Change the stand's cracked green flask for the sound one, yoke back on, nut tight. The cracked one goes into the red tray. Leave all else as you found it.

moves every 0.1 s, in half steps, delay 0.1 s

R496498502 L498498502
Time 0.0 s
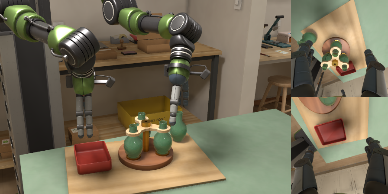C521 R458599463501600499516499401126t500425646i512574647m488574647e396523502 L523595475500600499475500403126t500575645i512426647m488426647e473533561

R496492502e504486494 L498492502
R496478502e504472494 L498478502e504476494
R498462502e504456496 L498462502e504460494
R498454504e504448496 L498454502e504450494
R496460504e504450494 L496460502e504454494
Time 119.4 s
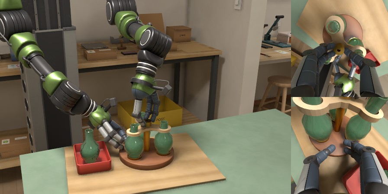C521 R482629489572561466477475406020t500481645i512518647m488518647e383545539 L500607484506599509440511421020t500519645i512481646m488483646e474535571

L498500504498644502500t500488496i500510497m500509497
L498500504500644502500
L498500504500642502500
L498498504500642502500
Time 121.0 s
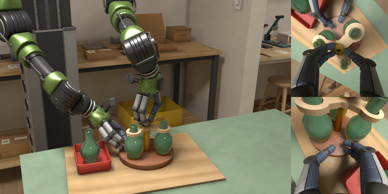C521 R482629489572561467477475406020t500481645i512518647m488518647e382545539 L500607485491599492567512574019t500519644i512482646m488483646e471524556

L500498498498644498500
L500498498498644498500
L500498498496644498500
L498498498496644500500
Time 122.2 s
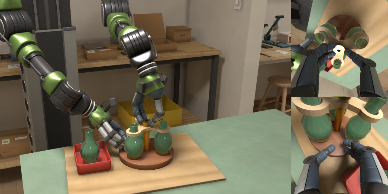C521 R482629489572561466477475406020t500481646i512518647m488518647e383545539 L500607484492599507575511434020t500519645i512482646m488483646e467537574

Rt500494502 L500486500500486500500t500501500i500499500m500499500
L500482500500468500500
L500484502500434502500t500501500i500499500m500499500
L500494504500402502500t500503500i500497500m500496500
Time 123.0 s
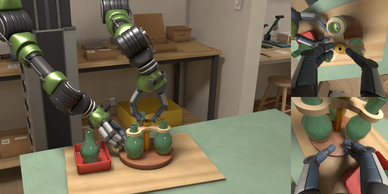C521 R482629489572561466477475406020t500481646i512518647m488518647e383545539 L500605485488599499599512505031t500524645i512477646m488477646e468534568

L502498502502362498500m500499500
L500498504502364498500
L498498504502364500500
L498498504502364500500
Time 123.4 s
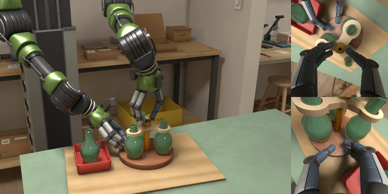C521 R482629489572561466477475406020t500481646i512518647m488518647e383545539 L500605485492599492567511573032t500525645i512476646m488476646e470526558

L498498504502364500500
L498498504502364500500
L498498504502364500500
L500498502502364500500
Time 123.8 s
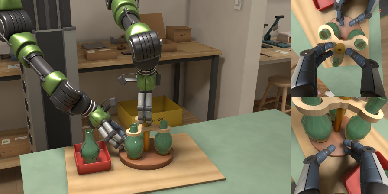C521 R482629489572561466477475406020t500481646i512518647m488518647e383545539 L499605485500599489497511599032t500525645i512476646m488476646e475519552

L498500502502364502500
L498498500502362502500
L498498500500362502500
L498498502500362502500
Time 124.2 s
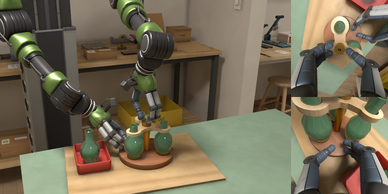C521 R482629489572561466477475406020t500481646i512518647m488518647e383545539 L499605484508599493428511569032t500525645i512476646m488476646e479518552

L498498500500364502500
L498500500502364502500
L498500500502364502500
L498500500500364502500
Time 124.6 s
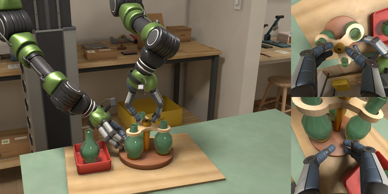C521 R482629489572561466477475406020t500481645i512518647m488518647e383545539 L499604484511599500401511499032t500525645i512476646m488476646e479526560

L498500500500364500500
L500498498500362500500
L500498498500362500500
L502500498498368500500
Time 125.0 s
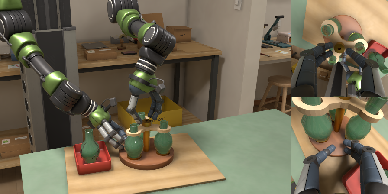C521 R482629489572561466477475406020t500481645i512518647m488518647e383545539 L500604484507599509430511429032t500525645i512476646m488476646e475533570

L500506498498394500500
L500510498498424500500t500497500i500504500m500503500
L500512500498458500500t500491500i500505500m500504500
L500512502t500496500m500504500
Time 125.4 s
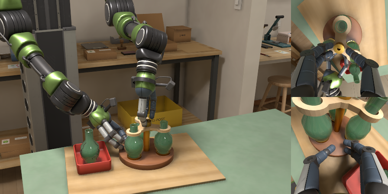C521 R482629489572561466477475406020t500481645i512518647m488518647e383545539 L500605484501599511480511403029t500524645i512478646m488477646e471537575

Lt500496500i500505500m500504500
L500504502500498500500t500502500i500500501m500504500
Lt500498500i500502500m500501500
Lt500492498i500505498m500504499
Lt500489496i500507497m500505498
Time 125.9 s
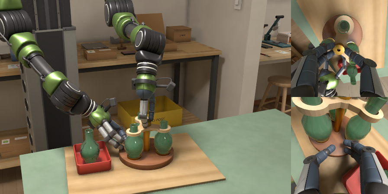C521 R482629489572561466477475406020t500481645i512518647m488518647e383545539 L500607484501599510485510402023t500520645i512480647m488480647e471537575

Lt500491497m500506498
Lt500490497i500508498m500507498
hold
L500500500
Li500509497m500508498
hold
Rt500494502
Lt500490496
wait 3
L500500500500508500500
L498500502500542500500
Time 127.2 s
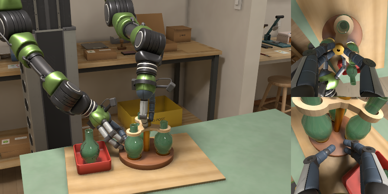C521 R482629489572561466477475406020t500481645i512518647m488518647e383545539 L500607484501599510485510402020t500518645i512481647m488481646e471537575

L498500502500582500500
L496500502500614500500
L496500502498628500500
L498500502498634502500
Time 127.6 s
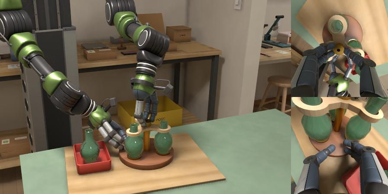C521 R482629489572561466477475406020t500481646i512518647m488518647e383545539 L499607484505599510452511413020t500518645i512481646m488481646e473535573

L498500504498636502500
L498500504500636502500t500488496i500510497m500509497
L500500502500634502500i500511496m500510496
L500500502500634502500m500510497
